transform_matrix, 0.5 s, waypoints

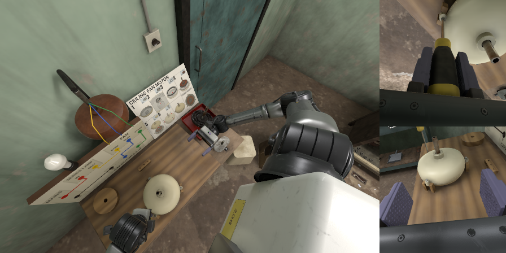R 277 -254 1002, 26 96 -9, 97 -26 0, 92. L 288 117 1018, 0 0 -100, 47 -88 0, 29. Base. Camera 193 -52 1674, 23 -37 -90, -85 -53 0
right matrix: 0.025 0.965 0.261 0.277 0.087 -0.262 0.961 -0.254 0.996 -0.001 -0.091 1.002; gripper: 0.092
left matrix: 0.883 0.469 0.000 0.288 0.469 -0.883 -0.001 0.117 0.000 0.001 -1.000 1.018; gripper: 0.029
base: 0.000 0.000 0.000

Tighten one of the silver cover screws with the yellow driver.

right matrix: 0.024 0.965 0.261 0.277 0.087 -0.262 0.961 -0.254 0.996 -0.001 -0.090 1.002
left matrix: 0.928 0.373 -0.001 0.288 0.373 -0.928 0.001 0.117 -0.001 -0.001 -1.000 1.014; gripper: 0.000
